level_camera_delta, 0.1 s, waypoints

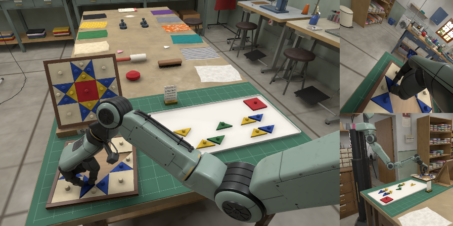R -252 547 355, 0 100 0, -98 0 -18, 1, tips 20 42 148, 22 70 150, 8 54 76, -14 51 67. Base. Camera 583, 0 63 78, 100 0 0

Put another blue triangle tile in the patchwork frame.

R499503495500502500499t502509497i501492497m500499501r500499501 B500500500
